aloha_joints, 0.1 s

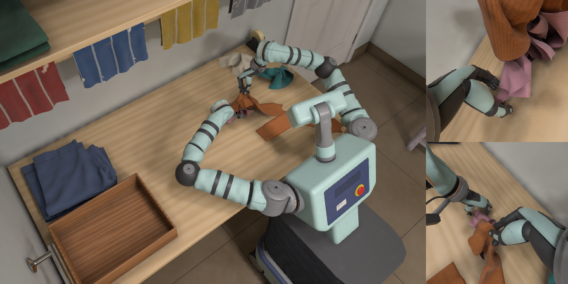R joints 124 47 -58 83 134 -107 87, 587 6 943, -43 19 -88, 86 38 -33, 0, tips 19 44 101, 19 55 108, 4 31 99. L joints 108 69 -66 111 93 -79 71, 627 115 813, 2 -1 -100, -91 41 -2, 46, tips 13 -10 105, 18 -69 106, 4 -68 105. Torso joints 41. Base. Camera -118 731 2052, 44 -35 -83, -60 -80 2
[1.890, 1.206, -1.158, 1.946, 1.631, -1.377, 1.232, 0.57, 0.013, -0.010, 0.105, 0.018, -0.069, 0.106, 0.004, -0.068, 0.105, 2.170, 0.826, -1.011, 1.441, 2.343, -1.864, 1.522, 0.00, 0.019, 0.044, 0.101, 0.019, 0.055, 0.108, 0.004, 0.031, 0.099, 0.041, 0.000, 0.000, 0.000]

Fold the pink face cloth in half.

[1.890, 1.206, -1.158, 1.946, 1.629, -1.376, 1.232, 0.47, 0.013, -0.014, 0.105, 0.018, -0.064, 0.106, 0.004, -0.063, 0.105, 2.171, 0.826, -1.012, 1.441, 2.344, -1.864, 1.522, 0.00, 0.018, 0.067, 0.086, 0.014, 0.018, 0.092, 0.004, 0.031, 0.099, 0.041, 0.000, 0.000, 0.000]
